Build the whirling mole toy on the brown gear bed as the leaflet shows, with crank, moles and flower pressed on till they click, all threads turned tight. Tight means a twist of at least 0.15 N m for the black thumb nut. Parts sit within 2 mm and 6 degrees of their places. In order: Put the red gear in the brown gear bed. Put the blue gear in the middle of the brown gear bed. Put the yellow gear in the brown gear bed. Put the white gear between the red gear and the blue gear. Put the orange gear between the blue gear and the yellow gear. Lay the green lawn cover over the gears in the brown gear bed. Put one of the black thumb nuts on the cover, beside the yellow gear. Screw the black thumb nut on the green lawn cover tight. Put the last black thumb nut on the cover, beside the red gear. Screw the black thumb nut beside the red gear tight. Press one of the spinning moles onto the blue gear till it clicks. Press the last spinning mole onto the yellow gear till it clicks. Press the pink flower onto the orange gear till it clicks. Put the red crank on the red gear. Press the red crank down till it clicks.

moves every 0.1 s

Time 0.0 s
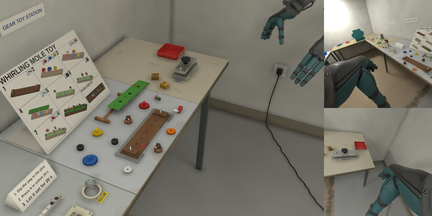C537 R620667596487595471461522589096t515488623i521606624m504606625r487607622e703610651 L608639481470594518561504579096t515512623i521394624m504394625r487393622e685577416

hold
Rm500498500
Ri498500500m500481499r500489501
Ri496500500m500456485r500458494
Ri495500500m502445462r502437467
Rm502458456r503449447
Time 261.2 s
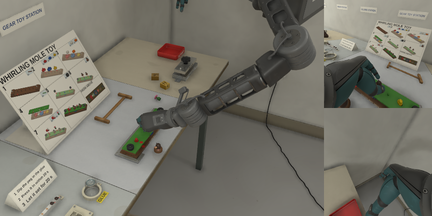C537 R524667683480595475486522596072t515488623i516605624m506544575r490540566e618610714 L490702497478572566596503529013t518473624i516434625m507456567r490459559e596617478

L499488500490511501500i499498500m499501507r500501506
L499491500488514502500t498501500m499500505r500501505
L500493500487515502500r500501504
L501495499487515502500m500500502
L501496500488514502500m500500502r500500501
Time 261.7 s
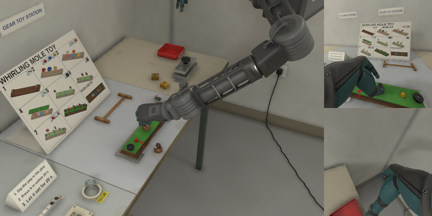C537 R524667683480595475486522596072t515488623i516605624m506544575r490540566e618610714 L491698496490585552600510503015t516474624i515432625m506457573r490460566e591609476

L500496499488514502500t499500500e494493499
L500497499487514502500e494493499
L500497500487514502500
L501497500488515502500
L501497499488515502500
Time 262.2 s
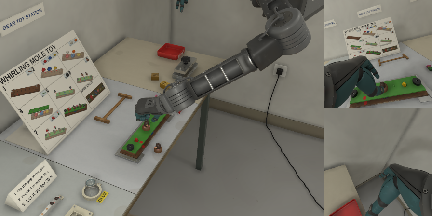C537 R524667683480595475486522596072t515488623i516605624m506544575r490540566e618609714 L491697495498594533596511474015t515474624i515432625m506457574r490460566e588604476

L501498498487514502500
L501498499487514502500
L502498499488514502500
L502499499488514502500
L502499499488515502500
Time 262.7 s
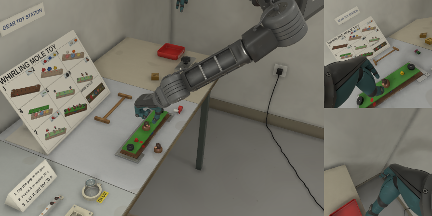C537 R524667683480595475486522596072t515488623i516605624m506544575r490540566e618609714 L492696493500599511585505448015t515474624i515432625m506457574r490460566e583598475

L502499499489516500500
L501499499490516499500
L501500498490516498500
L502500498490516498500
L502500498489516498500e488491502
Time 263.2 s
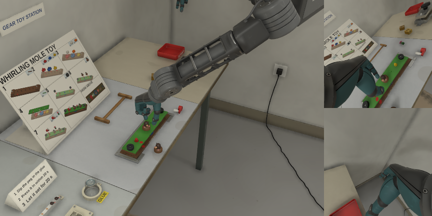C537 R524667683480595475486522596072t515488623i516605624m506544575r490540566e618609714 L493695491503600491566492426015t515474624i515432625m506457574r490460566e577592476

L502500498489516498500
L502500499490516498500
L502500499490516499500
L502501499490516499500
L502501498490516498500
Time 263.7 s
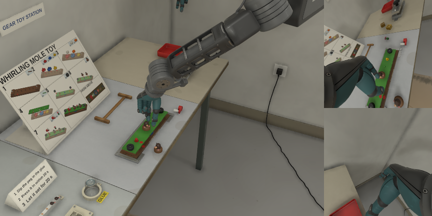C537 R524667683480595475486522596072t515488623i516605624m506544575r490540566e618610714 L494695490500596472542475413015t515474624i515432625m506457574r490460566e571588477

L503501498490516498500e490493503
L502500498490516498500
L503501498490516498500
R500500500 L503501498490516498500e491494503
L502501498490516498500
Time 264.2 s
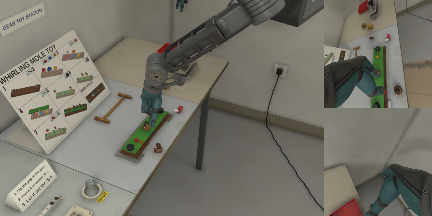C537 R524667683480595475486522596072t515488623i516605624m506544575r490540566e618610714 L495695488493590456514458411015t515474624i515432625m506457574r490460566e566584479

L502501498491516497500
L503501498492517496500
L503500498492517496500
L503501497492517496500e494499502
L503501497492517495500
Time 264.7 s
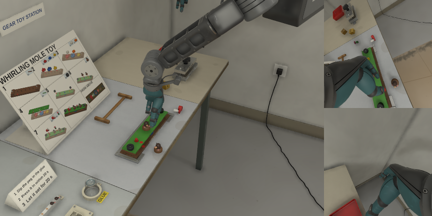C537 R524667683480595475486522596072t515488623i516605624m506544575r490540566e618610714 L496695486484583447483445418015t515474624i515432625m506457574r490460566e561582481

L503501497492516495500
L503501497492516496500
L502501497492517496500
L503501497492517496500
L503501497492517496500
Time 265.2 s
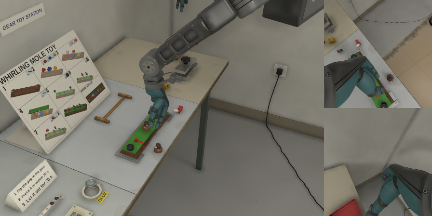C537 R524667683480595475486522596072t515488623i516605624m506544575r490540566e618610714 L497695484473577442456436437015t515474624i515432625m506457574r490460566e557581482

L503501497492517495500
L503501497492517495500e494502502
L503501497492516495500
L503502496493516495500
L503502496493517494500
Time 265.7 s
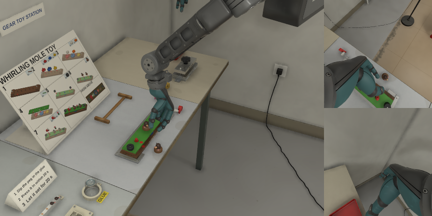C537 R524667683480595475486522596072t515488623i516605624m506544575r490540566e618610714 L498696482462572442434435463015t515474624i515432625m506457574r490460566e554581484

L503501496493517494500
L503501497493516494500
L502502497494516494500
L502502496494517493500
L502502496493517493500
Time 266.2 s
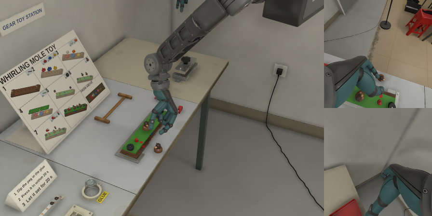C537 R524667683480595475486522596072t515488623i516605624m506544575r490540566e618610714 L499696480453570447419441493015t515474624i515432625m506457574r490460566e550580485

L503502496493517494500
L503502497492516494500
L503503497492515493500
L502503498491515492500
L501503497490514492500
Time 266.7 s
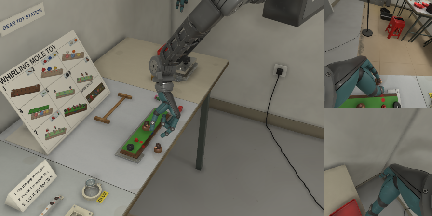C537 R524667683480595475486522596072t515488623i516605624m506544575r490540566e618610714 L500698479448569451415454526015t515474624i515432625m506457574r490460566e546581487

L501503498490514492500
L501503498490514492500
L502504499489512492500
L501505499488510492500
L500506500486507492500
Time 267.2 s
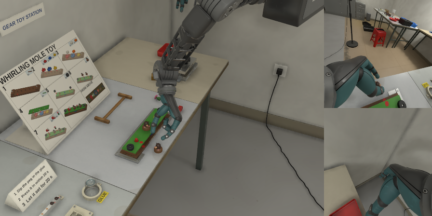C537 R524667683480595475486522596072t515488623i516605624m506544575r490540566e618610714 L500700478447568449418475551015t515474624i515432625m506457574r490460566e540586490

L500506500484505492500
L500507501482504493500
L500509501483504493500
L500511501487503495500
L501511501492502497500
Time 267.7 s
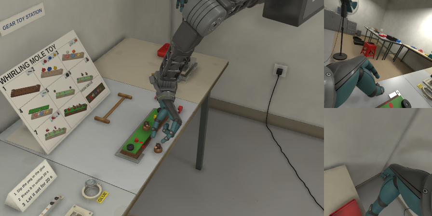C537 R524667683480595475486522596072t515488623i516605624m506544575r490540566e618610714 L500704478451558435420500560015t515474624i515432625m506457574r490460566e532600496

L501506500496501498500
L500502499
hold
hold
L500504499500499500500
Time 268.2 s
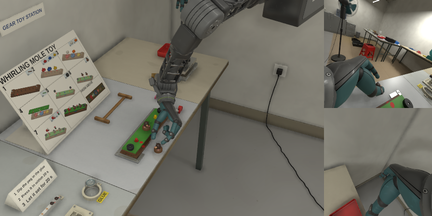C537 R524667683480595475486522596072t515488623i516605624m506544575r490540566e618610714 L500705478451557434421502561015t515474624i515432625m506457574r490460566e531602497

L500508498
L501511498
L501511498500499500500
L500510499
L500508499
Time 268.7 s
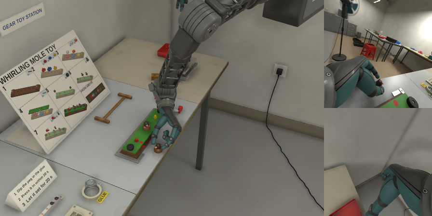C537 R524667683480595475486522596072t515488623i516605624m506544575r490540566e618610714 L500710477452557433420502559015t515474624i515432625m506457574r490460566e529606499

L500505500
hold
hold
L500500500t500495500i500504500
hold
Lt500495500i500504500
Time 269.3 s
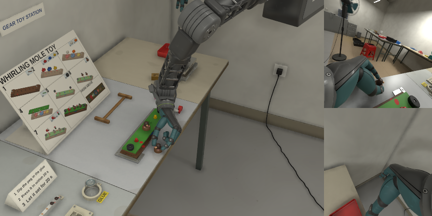C537 R524667683480595475486522596072t515488623i516605624m506544575r490540566e618610714 L501711477452557433420502559010t515471625i515434625m506457574r490460566e529607499

Lt500495500i500504500
Lt500496500i500504500
Lt500495500i500505500
Lt500497499i500503499
Lt500493497i501507497m500500497r500499498
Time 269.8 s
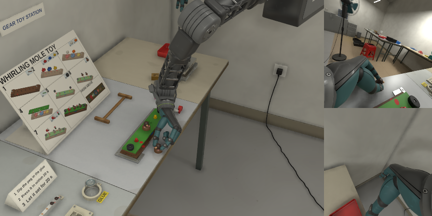C537 R524667683480595475486522596072t515488623i516605624m506544575r490540566e618610714 L501711477452557433420502559006t515468625i515437626m506457574r490460566e529607499

Lt501492497i502508497r500500497
Lt501490497i501509498m500500497r500500497
Li501508498m500500497r500500497
Lt501491498m500500497r500500497
Lm500500497r500500497
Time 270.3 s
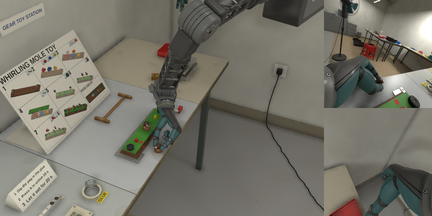C537 R524667683480595475486522596072t515488623i516605624m506544575r490540566e618610714 L501711477452557433420502559005t515467624i515438625m506456569r490460561e529607499

L500499500
L500493501m500500497r500499497
L500486503500501500500
L499481504500503500500
L499479505500504500500m500500497r500499498
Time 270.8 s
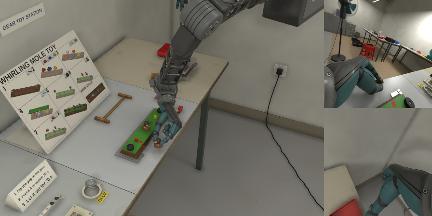C537 R524667683480595475486522596072t515488623i516605624m506544575r490540566e618610714 L500705478450557435421502562005t515467624i515438625m506456566r490459557e530603497

L500480506500506500500
L500483508500507500500
L500487510500507500500m500499499r500499499
L500489512499507500500
L500492515499507500500
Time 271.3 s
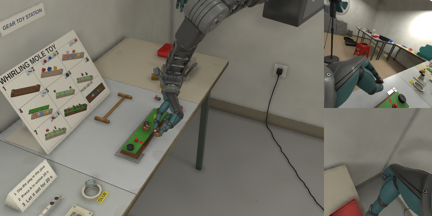C537 R524667683480595475486522596072t515488623i516605624m506544575r490540566e618610714 L500697484443557441429503571005t515467624i515438625m506455563r490457555e533597495

L499494517500508501500
L499496519500509501500
L500498522500510500500
L500500530500513500500
L499500536500516500500
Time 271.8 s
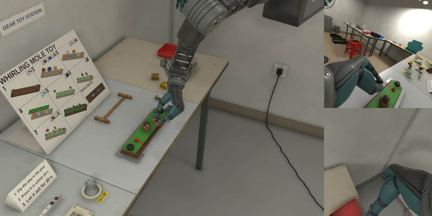C537 R524667683480595475486522596072t515488623i516605624m506544575r490540566e618610714 L499696497432557453445502583005t515467624i515438625m506455563r490457555e532598495

L499500536500516500500
L499500532500514500500
L499502527500512500500
L499503523500509500500
L499505517500506500500
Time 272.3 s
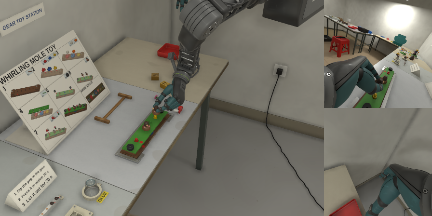C537 R524667683480595475486522596072t515488623i516605624m506544575r490540566e618610714 L499697513424557469464503593005t515467624i515438625m506455563r490457555e530604498

L499507512500504501500
L500510506
L500511502500501500500
L500507500
hold
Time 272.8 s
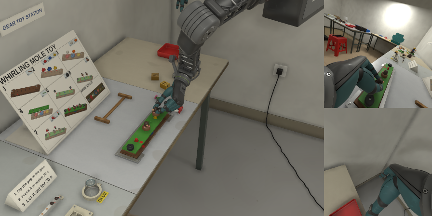C537 R524667683480595475486522596072t515488623i516605624m506544575r490540566e618610714 L498701515423557471467503594005t515467624i515438625m506455563r490457555e528608500

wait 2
L499501500
L499503500
L499504501
L500504501
L500504500
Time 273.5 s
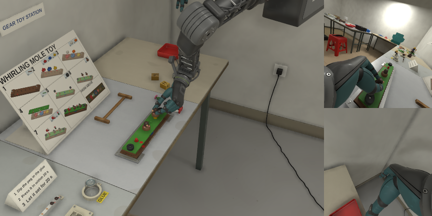C537 R524667683480595475486522596072t515488623i516605624m506544575r490540566e618610714 L498702515423557471467503594005t515467624i515438625m506455563r490457555e528609500

L500504499
L500505500
L500504500
L500502500
L500501500
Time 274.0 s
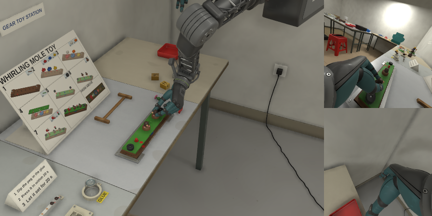C537 R524667683480595475486522596072t515488623i516605624m506544575r490540566e618610714 L498704515423557471467503594005t515467624i515438625m506455563r490457555e528611501

hold
hold
L500502501t501489497i502511497
L501504501
L501505501
L502507501
